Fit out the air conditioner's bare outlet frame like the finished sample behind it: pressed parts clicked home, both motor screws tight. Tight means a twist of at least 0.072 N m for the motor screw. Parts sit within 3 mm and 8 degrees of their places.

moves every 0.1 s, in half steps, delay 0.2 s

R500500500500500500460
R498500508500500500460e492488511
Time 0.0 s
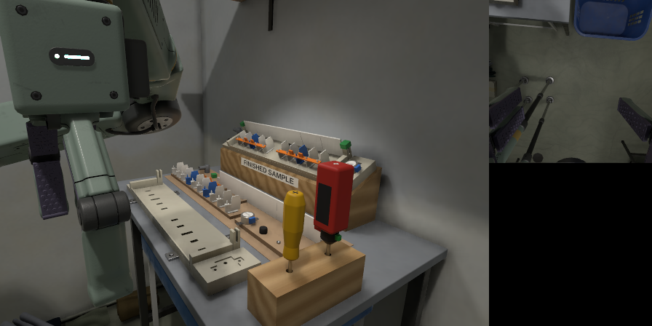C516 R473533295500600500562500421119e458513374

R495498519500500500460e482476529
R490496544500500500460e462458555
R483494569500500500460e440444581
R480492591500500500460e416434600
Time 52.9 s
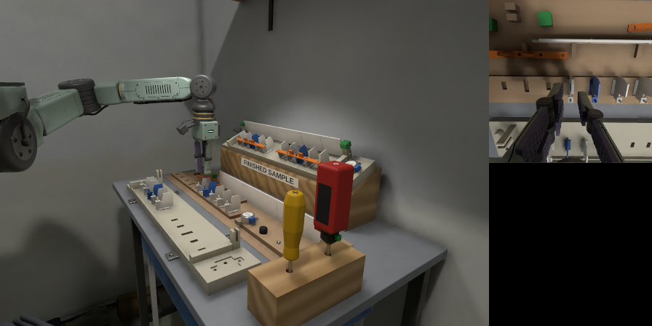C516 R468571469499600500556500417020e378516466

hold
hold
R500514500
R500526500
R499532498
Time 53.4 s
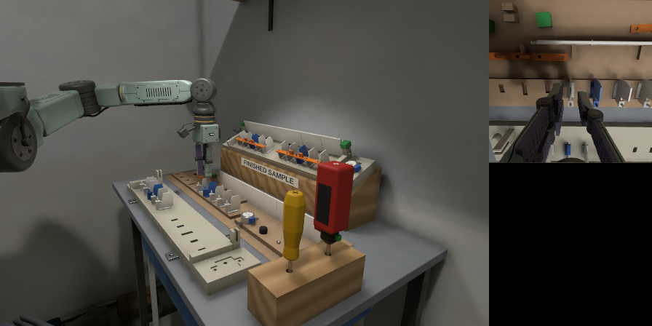C516 R468571469500600500556500417020e378517467

R499526498
R500516500
R500506500
hold
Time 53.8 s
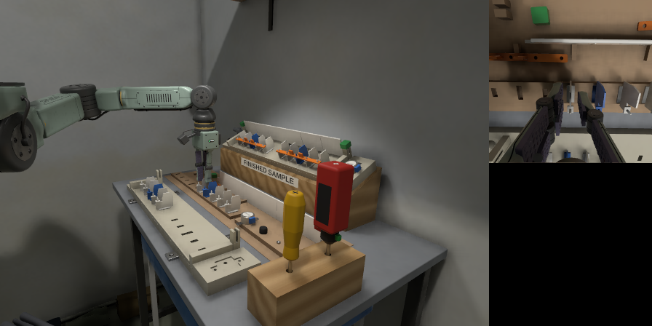C516 R468577469500600500556500417020e378519467

R500500500500502500480
hold
R500500500
hold
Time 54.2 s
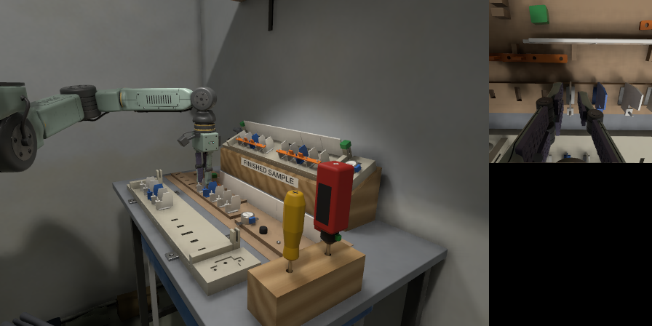C516 R468578469500600500555500417017e378519467

hold
hold
hold
hold
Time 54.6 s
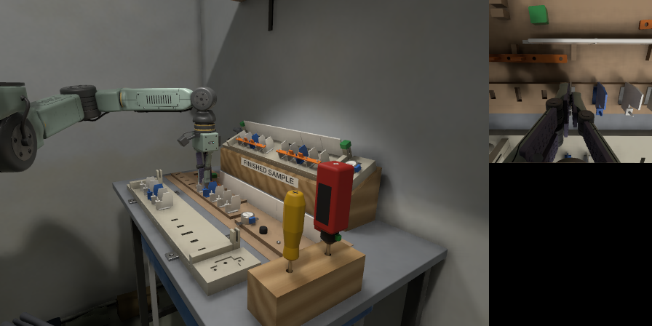C516 R468578469500600500555500417001e378519467

hold
hold
R500488500
R499474498
R497458483
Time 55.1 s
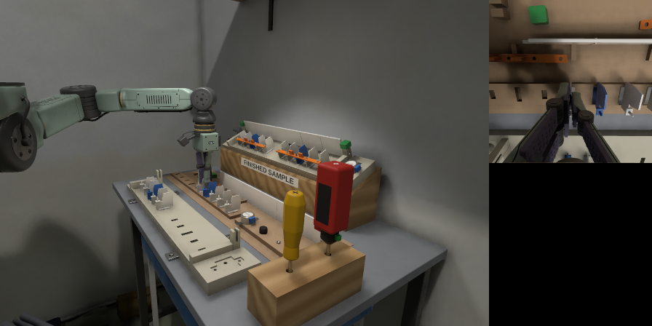C516 R468577469500600500555500417001e378519467

R493450463
R487456436
R484466413
R480484399
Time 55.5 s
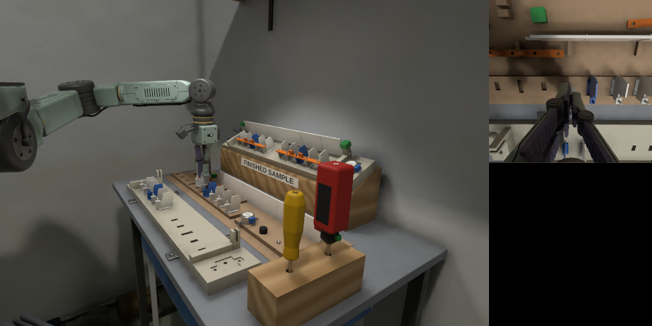C516 R467568462500600501555501417001e377514466

R480492394
R481498396
R481500396
R481502396
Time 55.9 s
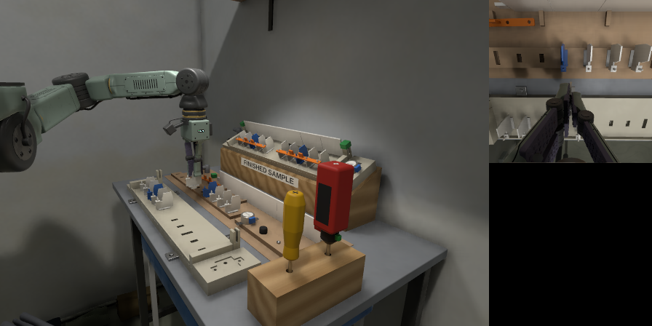C516 R463565444500600501555501417001e376511465

R481506396
R484518413e522488499
R488528433
R494532460
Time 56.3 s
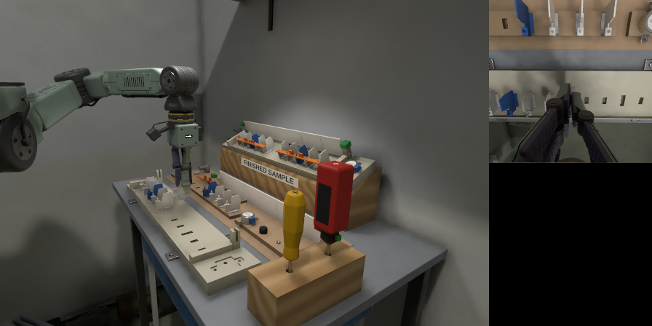C516 R459566423500600501555501417001e380508465

R497528483
R501516497
R500506500
hold
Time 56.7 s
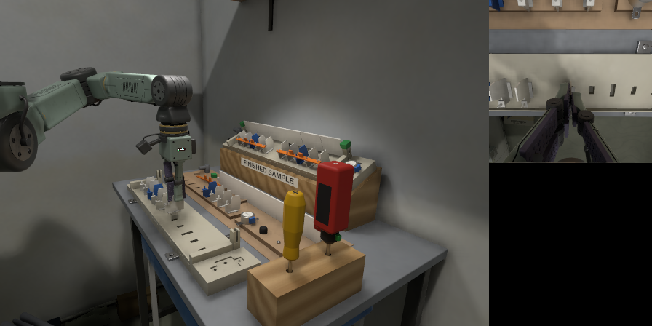C516 R458572416500600500555501417001e382509465

hold
R501508502
R501516502
R500522500
